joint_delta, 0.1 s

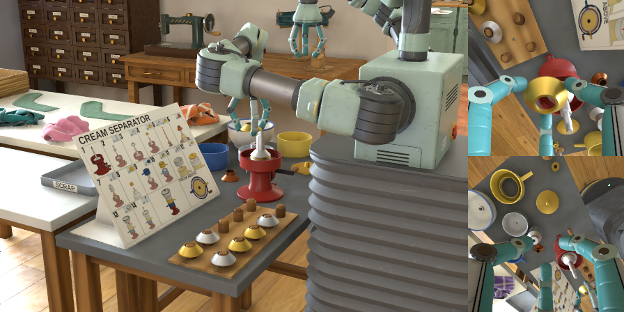R joints 131 60 -103 90 -129 147 34, 438 -411 382, 0 0 -100, -47 88 0, 39, tips 0 -28 146, 24 14 146, -24 14 146. L joints 99 3 -86 87 -121 117 53, 459 -69 221, -1 0 -100, 99 13 0, 55, tips 0 35 146, 31 -18 146, -31 -18 146. Torso joints 274. Base. Camera -263 1374 675, 45 -84 -32, -88 -47 0

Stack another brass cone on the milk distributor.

R500500500500500500500501t500500500i501500500m500500500 L528410507373503520455485t500498500i498502499m503501499 B500500500
